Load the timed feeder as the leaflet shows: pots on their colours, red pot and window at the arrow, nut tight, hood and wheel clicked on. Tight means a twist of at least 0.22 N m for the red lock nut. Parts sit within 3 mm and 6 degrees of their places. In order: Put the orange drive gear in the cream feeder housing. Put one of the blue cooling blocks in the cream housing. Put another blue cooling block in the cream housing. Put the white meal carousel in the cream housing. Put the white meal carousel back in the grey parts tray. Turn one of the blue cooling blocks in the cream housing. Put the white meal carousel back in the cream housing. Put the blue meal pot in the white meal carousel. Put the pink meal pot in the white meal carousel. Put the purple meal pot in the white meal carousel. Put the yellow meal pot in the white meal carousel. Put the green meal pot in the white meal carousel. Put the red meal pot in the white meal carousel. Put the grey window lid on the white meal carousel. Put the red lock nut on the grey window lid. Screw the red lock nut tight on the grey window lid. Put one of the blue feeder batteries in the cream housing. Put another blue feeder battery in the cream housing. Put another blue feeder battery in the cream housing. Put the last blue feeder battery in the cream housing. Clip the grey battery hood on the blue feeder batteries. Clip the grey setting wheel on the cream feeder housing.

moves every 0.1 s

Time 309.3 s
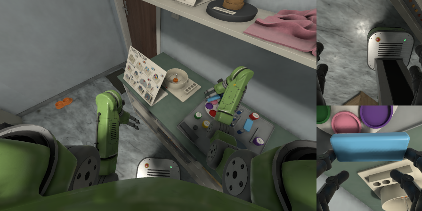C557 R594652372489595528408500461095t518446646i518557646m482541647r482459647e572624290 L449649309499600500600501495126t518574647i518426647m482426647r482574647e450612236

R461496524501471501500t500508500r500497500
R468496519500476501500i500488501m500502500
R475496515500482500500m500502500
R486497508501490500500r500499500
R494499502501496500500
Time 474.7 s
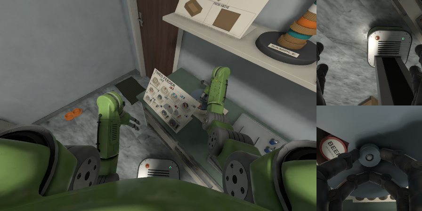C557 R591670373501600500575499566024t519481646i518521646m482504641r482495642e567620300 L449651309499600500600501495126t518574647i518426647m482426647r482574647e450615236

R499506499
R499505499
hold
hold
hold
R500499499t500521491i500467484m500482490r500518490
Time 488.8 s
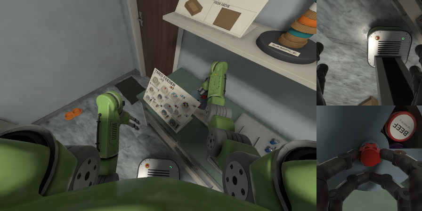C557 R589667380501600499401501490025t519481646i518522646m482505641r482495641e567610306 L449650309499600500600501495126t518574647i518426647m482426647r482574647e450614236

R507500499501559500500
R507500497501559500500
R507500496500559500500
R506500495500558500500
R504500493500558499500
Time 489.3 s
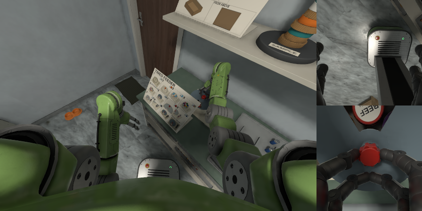C557 R592667378500600499441501581025t519481646i518522646m482505641r482495641e569611306 L449650309499600500600501495126t518574647i518426647m482426647r482574647e450614237

R503500492500559499500
R502500492500559500500
R500500492500559500500
R498500492500558500500
R497500492500559500500
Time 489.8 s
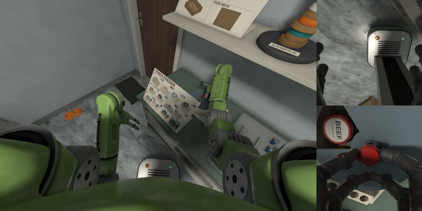C557 R592667374499600500540501592025t519481646i518522646m482505641r482495641e569615303 L449650309499600500600501495126t518574647i518426647m482426647r482574647e450614237

R496500493500559500500
R496500495500546500500
R498500497500524500500
hold
R500500499
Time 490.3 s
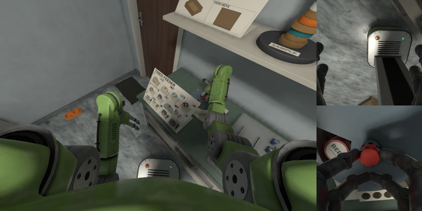C557 R591667373499600500581501559025t519481646i518522646m482505641r482495641e568618301 L449650309499600500600501495126t518574647i518426647m482426647r482574647e450614236

hold
Rt500515494i500477491m500489494r500511494
Rt500499500i500499500m500499500r500501500
Ri500501500m500501500r500499500
Rt500499500i500501500m500501500r500499500
Rt500499500i500501500m500501500r500499500
Rt500498500i500502500m500502500r500498500
Rt500492500i500508500m500515503r500486503
Rt499492500m500517504r500483504
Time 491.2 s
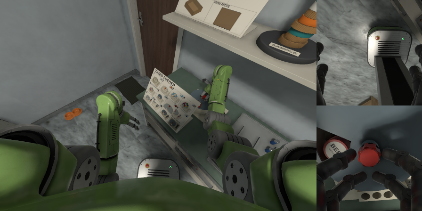C557 R591667373499600500581501559040t519472647i518528647m482515643r482485644e568618300 L449650309499600500600501495126t518574647i518426647m482426647r482574647e450614236

Rt499496500i500504500m500516504r500484504
Ri500499500m500509502r500490502
R501499500500488499500t500501500m500505501
R505499502500466499500t500501500m500503500r500497500
R506499505500449500500
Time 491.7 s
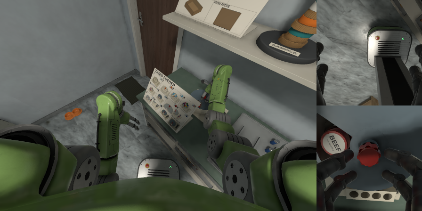C557 R592667373500600500559500581043t518471647i518529647m482528646r482472646e568617301 L449650309499600500600501495126t518574647i518426647m482426647r482574647e450614236

R505498507501443500500
R502498507501442500500
R500499507500442500500
R498499508500442500500
R497499508501442500500
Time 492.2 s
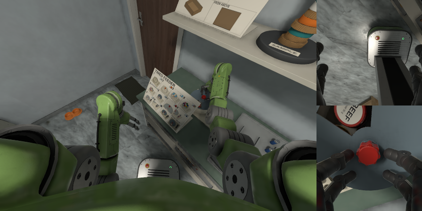C557 R593667378500600500461500592042t518471647i518529647m482529646r482471646e569612305 L449650309499600500600501495126t518574647i518426647m482426647r482574647e450614236

R495499506501441500500
R493498505500442500500
R492499504500442500500
R491499503501442500500
R491499500501442500500
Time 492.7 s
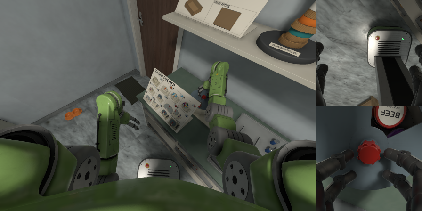C557 R589667380500600500401500513042t518471647i518529647m482529646r482471646e568610307 L449650309499600500600501495126t518574647i518426647m482426647r482574647e450614236

R490499498500442500500
R491499497500442499500
R491499495500442500500
R492499493500442500500
R494499492500442500500
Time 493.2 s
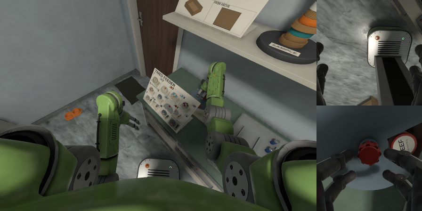C557 R585667379500600500438500421042t518471647i518529647m482529646r482471646e566610305 L449650309499600500600501495126t518574647i518426647m482426647r482574647e450614236

R496500491500442500500
R497499491500442500500e498506493
R499499490500441500500
R501499490500441500500
R502499491500442500500
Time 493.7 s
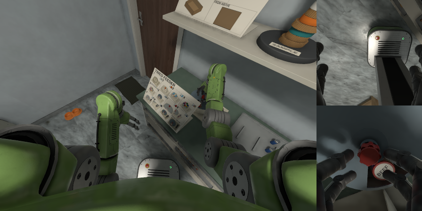C557 R585666374500600500537500407042t518471647i518529647m482529646r482471646e564612301 L449650309499600500600501495126t518574647i518426647m482426647r482574647e450613236

R504500491500442500500
R506499492500442500500
R507499493500442500500
R505499496500454500500
R503499498500476500500
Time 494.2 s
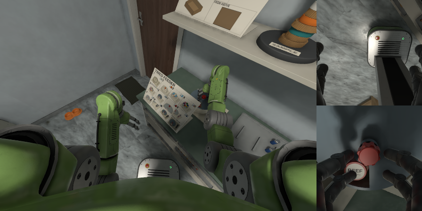C557 R588667372500600500596500473042t518471647i518529647m482529646r482471646e565611298 L449650309499600500600501495126t518574647i518426647m482426647r482574647e450613236

hold
hold
hold
Rt500506500i500494500m500495500r500505500
Rt500511500i500488500m500490500r500511500
Rt500512500i500488500m500489500r500511500
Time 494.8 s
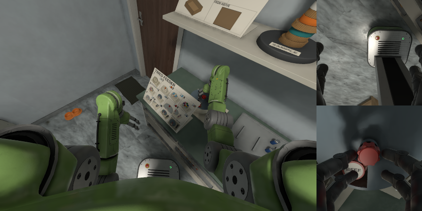C557 R588667372500600500597500474032t518476647i518524647m482524646r482476646e565611298 L449650309499600500600501495126t518574647i518426647m482426647r482574647e450613236

Rt500502499i500497498m500498499r500502499
Rt500511494i500482492m500487494r500513494
Rt500522490i500468484m500474487r500526487
Rt500527487i500462479m500469483r500531483
Ri500463481m500481490r500519490
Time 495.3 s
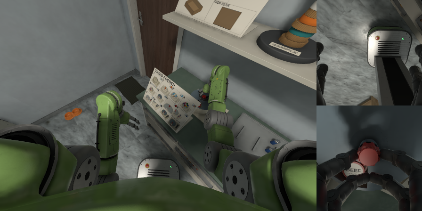C557 R588667372500600500597500474027t518479646i518521646m482505639r482495640e565611298 L449650309499600500600501495126t518574647i518426647m482426647r482574647e450613236

R498498500500512500500t500529487i500460480m500481490r500519490
R495498501500534500500i500460479
R493498503500551500500
R493499505500557500500t500526489i500463482m500484491r500516491
R494499506500558499500t500528487i500460479m500480489r500520489
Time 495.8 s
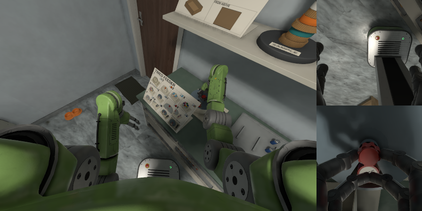C557 R585667373500600500564500423026t518480646i518521646m482505640r482495640e565612299 L449650309499600500600501495126t518574647i518426647m482426647r482574647e450613236

R495499507500559499500
R497499508500559500500
R499499508501558500500r500520488
R501499508501558500500
R503499507500558500500
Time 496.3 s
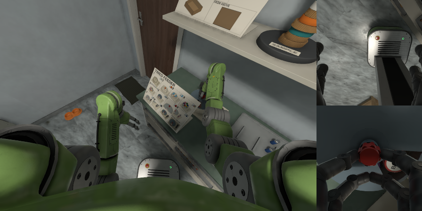C557 R585667378500600500466500406026t518480646i518522646m482505641r482495641e565612303 L449650309499600500600501495126t518574647i518426647m482426647r482574647e450613236

R504499507500558500500
R506499506500558500500
R507498504500559500500
R507499503500559500500
R508499501501558499500
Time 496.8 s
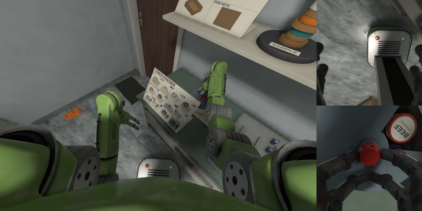C557 R588667380500600499402499482026t518480646i518522646m482505641r482495641e567610307 L449650309499600500600501495126t518574647i518426647m482426647r482574647e450613236

R508498499501558499500
R508499498500558500500
R507499496500558500500
R506499494500558500500
R505499493500559500500
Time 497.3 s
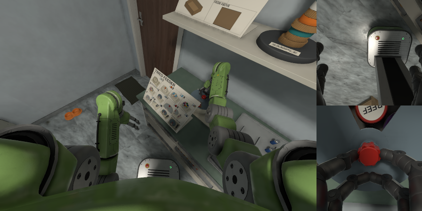C557 R592667379500600500434500575026t518480646i518521646m482505641r482495641e569611306 L449650309499600500600501495126t518574647i518426647m482426647r482574647e450613237

R504499492500559500500
R502499491500558499500
R501499491500558499500
R499499491500559500500
R497499491500559500500
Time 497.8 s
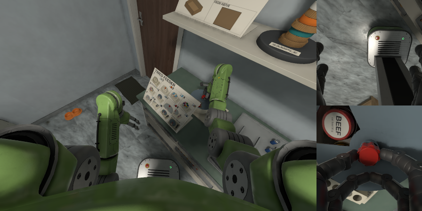C557 R593667375500600500531500595026t518479646i518521646m482505641r482495641e569616302 L449650309499600500600501495126t518574647i518426647m482426647r482574647e450613236

R495499492500559500500
R496499494500546500500
R498499497500524500500
hold
R500499499
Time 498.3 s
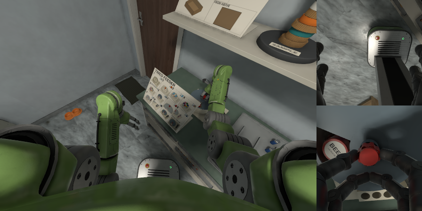C557 R591667373500600500581500559026t518479646i518521646m482505641r482495641e568618301 L449650309499600500600501495126t518574647i518426647m482426647r482574647e450613236

hold
Rt500515495i500478492m500490495r500511495
Rt499500500i500499500m500499500r500501500
Rt500499500i500501500m500501500r500499500
Rt500499500i500501500m500501500r500499500
Rt501499499i500501499m500501499r500499499
Rt500499500i500502500m500502500r500498500
Rt501493500i500507500m500514503r500486503
Rt500493500m500517504r500483504
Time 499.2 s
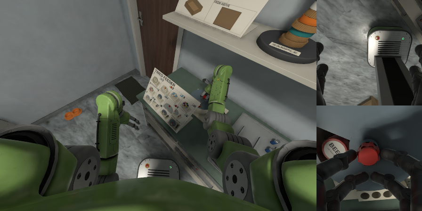C557 R591667372500600500581500559036t518474647i518526646m482511642r482489642e568618300 L449650309499600500600501495126t518574647i518426647m482426647r482574647e450613236

Rt500496500i500503500m500516504r500484504
Rt500501500m500510502r500490502
R501499500500488500500
R503499503500466500500m500503501r500497501
R505498505500449500500
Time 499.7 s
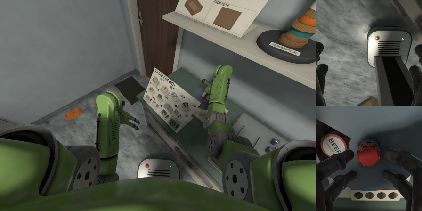C557 R592667373500600500567501574042t518471647i518529646m482528646r482472646e568617301 L449650309499600500600501495126t518574647i518426647m482426647r482574647e450613236

R504498507501442500500
R502499507501442500500
R500499508500442500500
R498499508500442500500
R496498507501442500500
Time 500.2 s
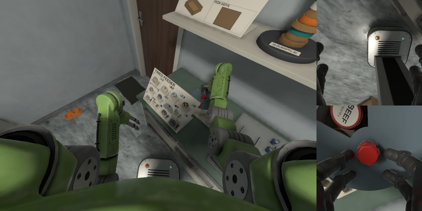C557 R593667377500600499471500596042t518471647i518529646m482529647r482471647e569612305 L449650309499600500600501495126t518574647i518426647m482426647r482574647e450613236

R495499506501442500500
R493498506500442500500
R492499504500442500500
R491499502501442500500
R491500500501442500500
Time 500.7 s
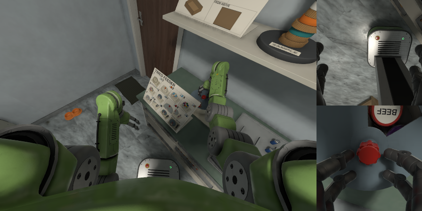C557 R590667380500600500403500523042t518471647i518529646m482529647r482471647e568610306 L449650309499600500600501495126t518574647i518426647m482426647r482574647e450613236

R491499499500442500500
R491499497500442499500
R491499495500442500500
R492499493500442500500
R494498492500442500500
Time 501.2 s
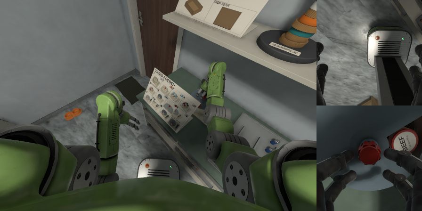C557 R586667379500600500430500428042t518471647i518529646m482529647r482471647e566610305 L449650309499600500600501495126t518574647i518426647m482426647r482574647e450613236

R495499491500442500500
R497499491500442500500
R499500490500442500500
R501500490500442500500
R503499490500442500500
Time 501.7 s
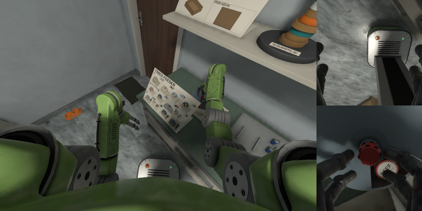C557 R584667375500600500526500404042t518471647i518529646m482529647r482471647e564612301 L449650309499600500600501495126t518574647i518426647m482426647r482574647e450613236

R504499491500442500500
R506499492500442500500e502500496
R507499494500441500500
R506499496500454500500
R503499498500476500500
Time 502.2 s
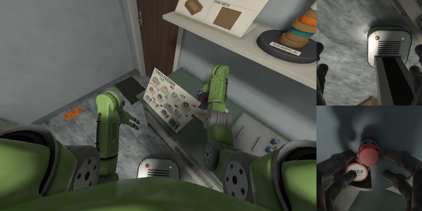C557 R588667372500600500595500469042t518471647i518529646m482529647r482471647e565611298 L449650309499600500600501495126t518574647i518426647m482426647r482574647e450613236

hold
R499499499
hold
hold
Rt500503500i500498500m500497500r500503500
Rt500508500i500492500m500492500r500509500
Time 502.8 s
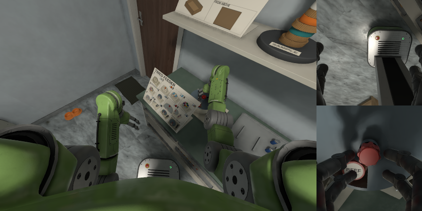C557 R588667372500600500597500474039t518473647i518528646m482527647r482473647e565611298 L449650309499600500600501495126t518574647i518426647m482426647r482574647e450613236

Rt500512500i500488500m500488500r500512500
Rt500510500i500489500m500489500r500507500
Rt500506497i500490496m500490496r500510496
Rt500516492i500475488m500479489r500522489
R499500499500504500500t500526486i500463479m500470482r500532481
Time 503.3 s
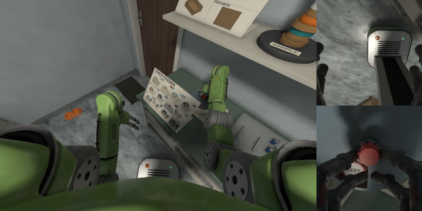C557 R588667372500600500597500474026t518479646i518521646m482506640r482494641e565611298 L449650309499600500600501495126t518574647i518426647m482426647r482574647e450613236

R496499501500523500500m500477486r500524485
R494498502500544500500t500529487i500462480m500479489r500522488
R493498504500555500500
R494498506500558500500m500479488
R495498507500559500500
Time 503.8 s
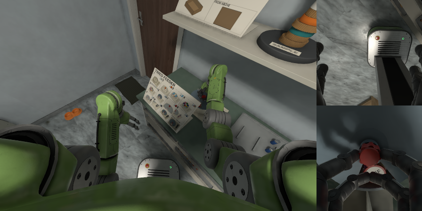C557 R585667374500600500546500411025t518481646i518521646m482505641r482495641e565612300 L449650309499600500600501495126t518574647i518426647m482426647r482574647e450613236

R496499507500558499500
R498499507500558499500
R500499508500558500500t501527487i500460479
R502498507501559500500
R503498507501558500500
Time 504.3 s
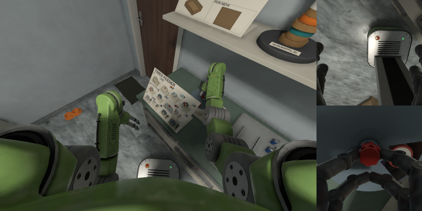C557 R585667378500600500447500415025t519481646i518521646m482505641r482495641e565612304 L449650309499600500600501495126t518574647i518426647m482426647r482574647e450613236

R505499506500558500500
R506499505500558500500
R507499503500559499500
R508499502500559499500
R508499500500558500500
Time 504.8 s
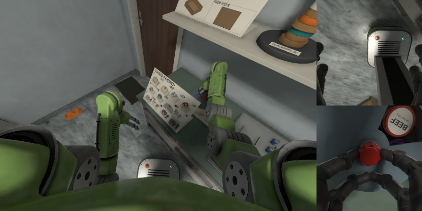C557 R589667380500600499400500502025t519481646i518521646m482505641r482495641e567610307 L449650309499600500600501495126t518574647i518426647m482426647r482574647e450613236

R508498498501558500500
R507498497501558500500
R507499495500558500500
R505499494500558500500
R504499493500559500500
